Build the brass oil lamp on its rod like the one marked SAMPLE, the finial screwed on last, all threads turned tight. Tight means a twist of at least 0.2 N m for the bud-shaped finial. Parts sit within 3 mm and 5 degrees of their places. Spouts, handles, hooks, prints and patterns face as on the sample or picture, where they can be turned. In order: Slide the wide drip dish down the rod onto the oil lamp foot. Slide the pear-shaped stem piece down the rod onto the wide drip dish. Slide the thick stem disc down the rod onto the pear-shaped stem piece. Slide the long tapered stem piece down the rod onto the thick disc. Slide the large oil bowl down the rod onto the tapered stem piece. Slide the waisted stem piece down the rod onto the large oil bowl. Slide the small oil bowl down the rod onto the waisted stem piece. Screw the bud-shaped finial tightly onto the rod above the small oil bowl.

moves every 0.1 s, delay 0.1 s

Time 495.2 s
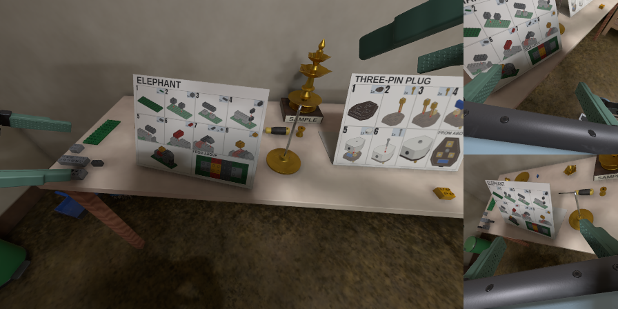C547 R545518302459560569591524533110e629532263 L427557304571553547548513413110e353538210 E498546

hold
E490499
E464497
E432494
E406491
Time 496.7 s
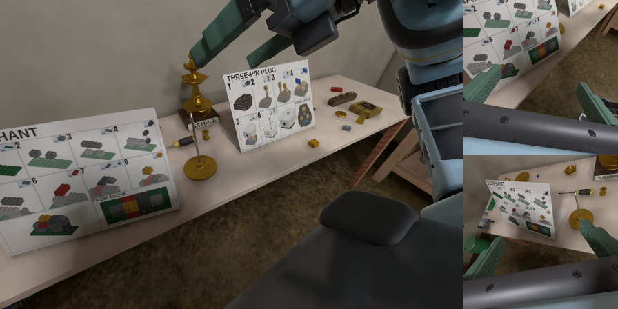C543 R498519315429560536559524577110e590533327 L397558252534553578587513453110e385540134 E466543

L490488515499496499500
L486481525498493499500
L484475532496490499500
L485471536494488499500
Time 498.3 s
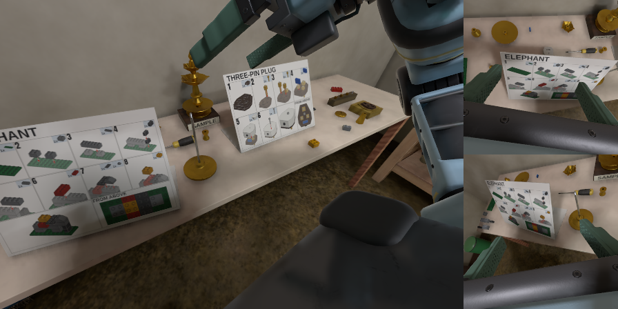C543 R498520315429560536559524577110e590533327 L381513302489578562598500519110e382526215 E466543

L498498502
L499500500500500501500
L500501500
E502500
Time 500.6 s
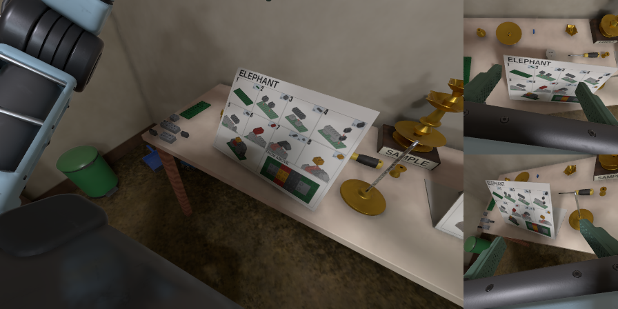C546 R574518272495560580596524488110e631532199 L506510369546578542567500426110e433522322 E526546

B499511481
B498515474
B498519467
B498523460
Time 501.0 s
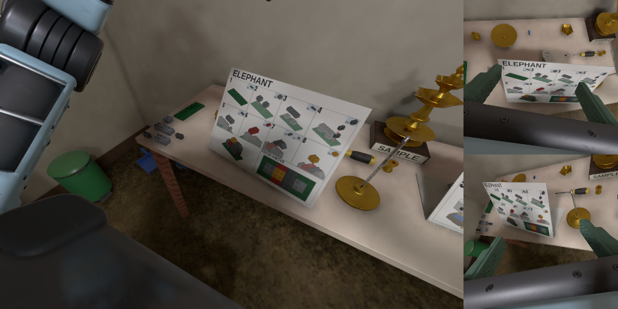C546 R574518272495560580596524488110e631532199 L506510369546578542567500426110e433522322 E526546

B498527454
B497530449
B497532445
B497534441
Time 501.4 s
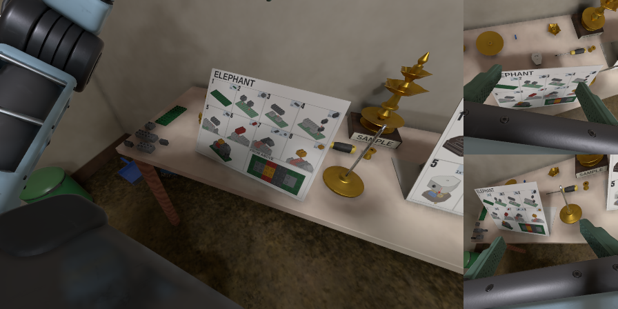C546 R574518272495560580596524488110e631532199 L506510369546578542567500426110e433522322 E526546

B498535438
B498537436
L500500501 B497537436
B497537436
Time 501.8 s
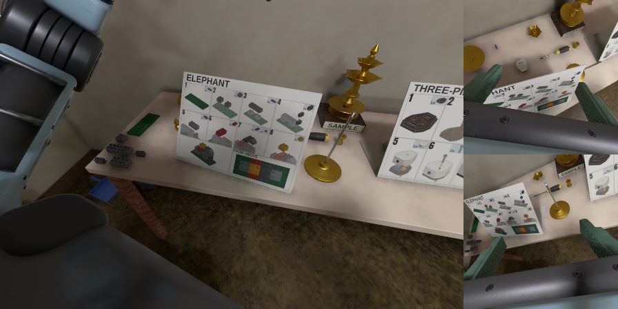C546 R574518272495560580596524488110e631532199 L506510369546578542567501426110e433522322 E526546

B497536436
B497535438
B498534442
B498532444
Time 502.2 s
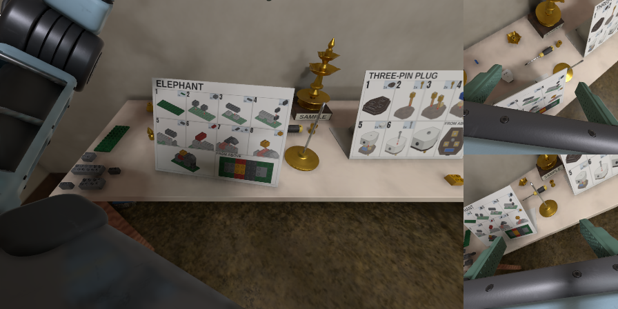C546 R574518272495560580596524488110e631532199 L506510369546578542567500426110e433522322 E526546

B498529449
B497526455
B498523461
B498519467
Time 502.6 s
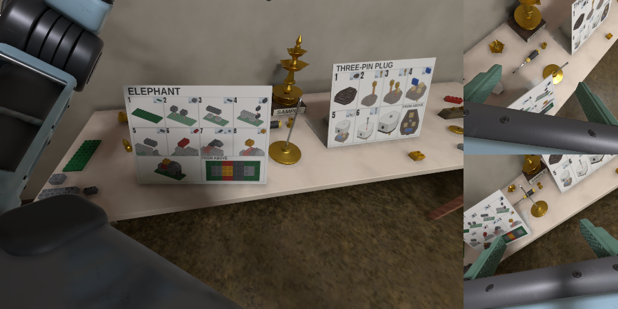C546 R574518272495560580596524488110e631532199 L506510369546578542567500426110e433522322 E526546

B498514474
B499510481
B500506489
hold
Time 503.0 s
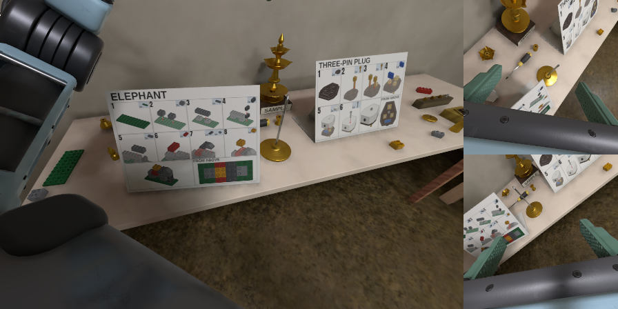C546 R574518272495560580596524488110e631532199 L506510369546578542567500426110e434522322 E526546

hold
hold
hold
hold
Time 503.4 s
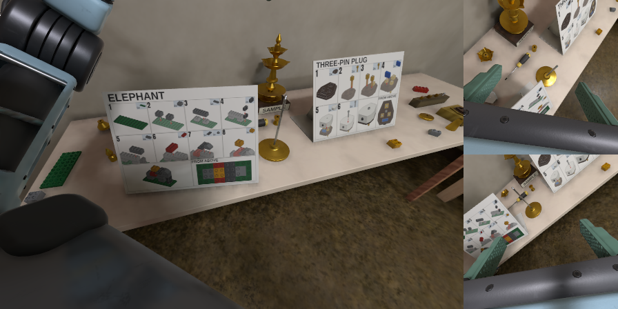C546 R574518272495560580596524487110e631532199 L506510369546578542567500426110e433522322 E526546

L491507503500500500497
L482515505500499500491
L471524509500498500500
L463530511500498499493
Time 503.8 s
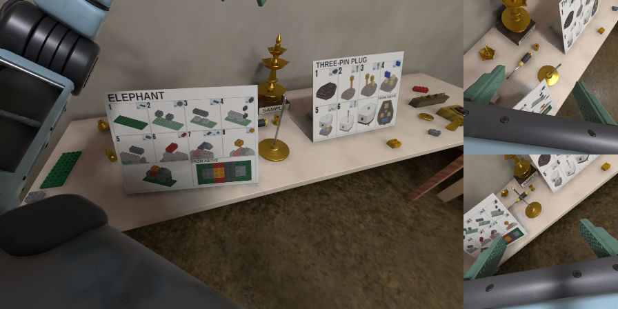C546 R574518272495560580596524488110e631532199 L502513370545578543568501427101e429525323 E526546

L459533513500498499500
L459533513500498500493
L460532513500498500500
L459532514500497499493
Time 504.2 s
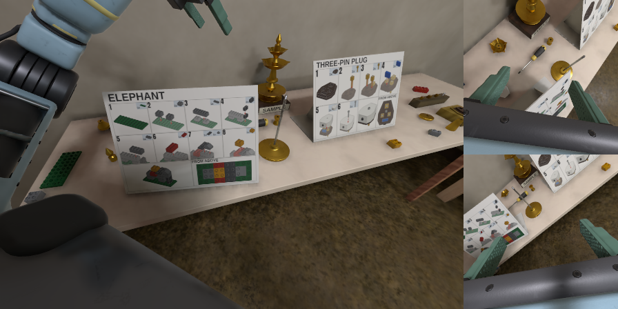C546 R574518272495560580596524488110e631532199 L485527375544578544570501429087e413536322 E526546

L458531514500497499500
L459531514500497500492
L459531515501497500500
L459531516501497499491
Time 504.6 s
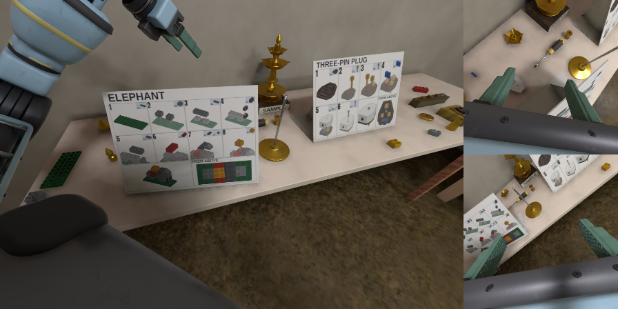C546 R574518272495560580596524488110e631532199 L467541381543577547573500432072e397545316 E526546

L457531517501496499500
L457530517501496499492
L459530516501496499500
L459531517501496499494
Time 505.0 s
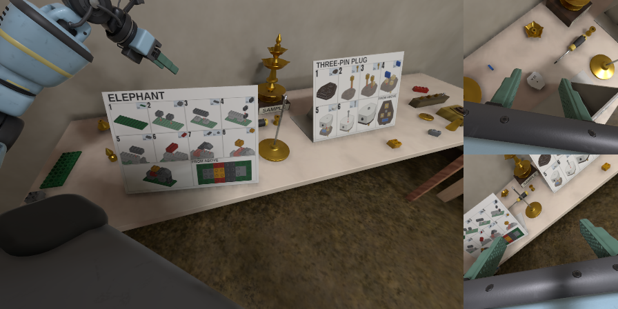C546 R574518272495560580596524488110e631532199 L448554388542576550577500436055e385550308 E526546

L460532517501495499500
L460533517501494500495
L460534516500494500500
L460535516500494499497
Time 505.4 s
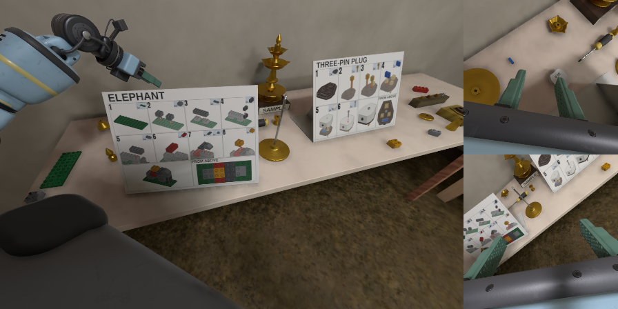C546 R574518272495560580596524488110e631532199 L430568396538575554581500442044e377552301 E526546

L462536516501494499500
L463537515501494500500
L463538515501493500500
L464538515501493500497e500504499
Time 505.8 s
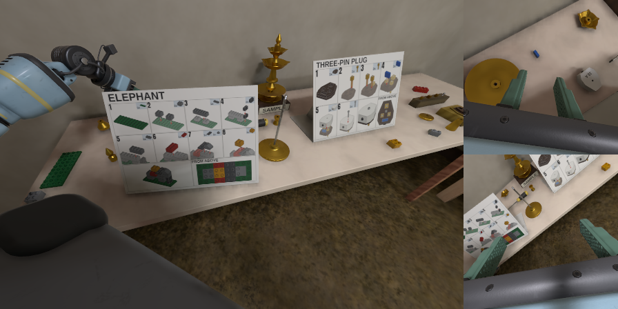C546 R574518272495560580596524488110e631532199 L415582402535574558586500448041e374554297 E526546

L465538514500493500500e503506501
L467535513500493500500
L475530510500494500500
L482521507501496500500
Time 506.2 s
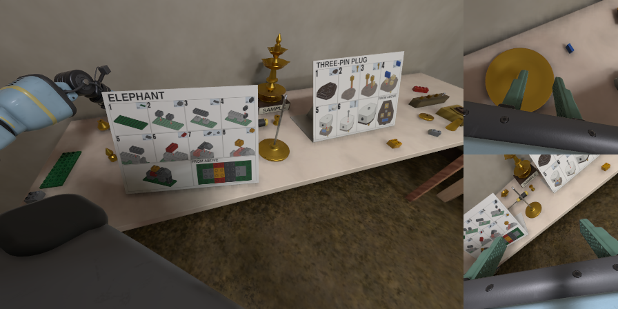C546 R574518272495560580596524488110e631532199 L397600409528573562591500459038e375558298 E526546

L491510504
L497503501500499500500
hold
hold
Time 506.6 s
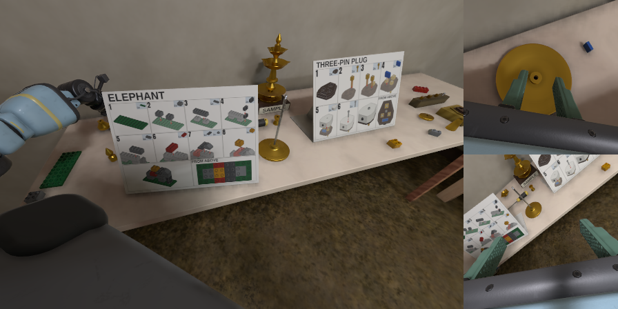C546 R574518272495560580596524487110e631532199 L393606411526573563593500462038e377560299 E526546

L501509505
L502519510
L504526512
L504527511500500501500
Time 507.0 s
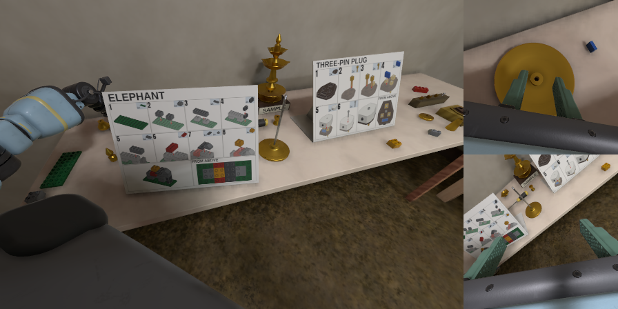C546 R574518272495560580596524488110e631532199 L393610413526573563593499462038e380563302 E526546

L503521508
L502513505
hold
L500501500
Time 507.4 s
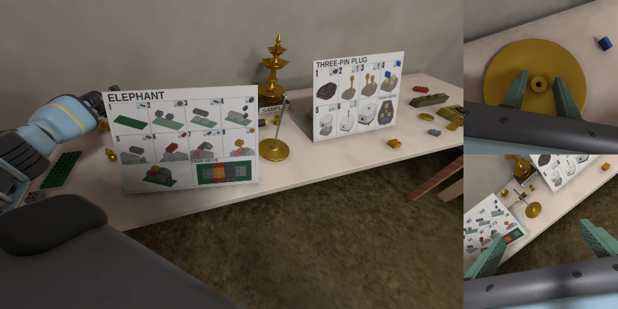C546 R574518272495560580596524487110e631532199 L394619416526573563593500462038e387567306 E526546

hold
L500500500500500500462
hold
hold
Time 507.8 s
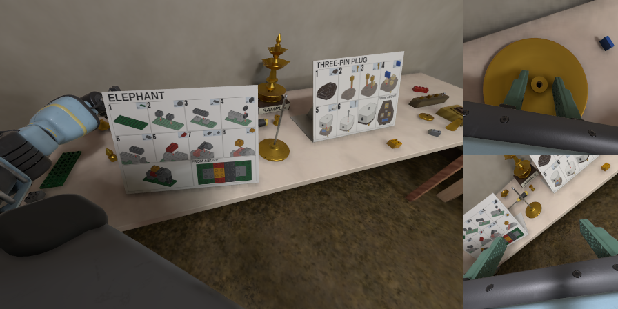C546 R574518272495560580596524488110e631532199 L394620416525573563593500462037e387567306 E526546

hold
hold
hold
L500489500
L501477500
